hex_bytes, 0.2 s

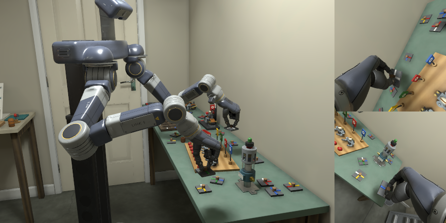R 118 404 825, -1 100 0, 95 1 32, 3, tips 15 33 124, 16 57 126, 6 45 64, -10 41 58, -22 41 52. L 301 400 1257, 6 97 23, -97 1 22, 1, tips 15 -36 125, 16 -60 126, 7 -44 65, -10 -41 58, -22 -41 52. Base. Camera 566, -1 25 97, 100 2 0

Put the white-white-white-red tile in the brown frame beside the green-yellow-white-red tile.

7BE6AA80080B814A77FE88008008008008008008008008008008008008008008009359C17AD800800800FFF800800800800800800800800800800800800800800800800800800
